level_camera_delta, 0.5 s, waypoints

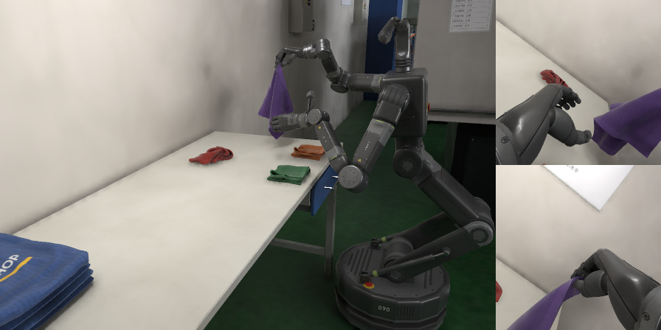R 138 208 2003, -65 74 16, -72 -67 19, 0, tips 15 42 124, 22 52 126, 3 47 125, -13 47 122, -28 49 109. L 141 434 1827, -18 31 93, 98 0 19, 60, tips 15 -9 125, 21 -84 126, 4 -84 125, -13 -85 121, -28 -86 109. Base. Camera 1405, -1 33 94, 100 3 0

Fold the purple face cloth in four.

R500500500500500500501t505539476i496473486m503488493r500500500l500500500 L500500500500500500501t500500500i500500500m500499500r500500500l500500500 B500500500
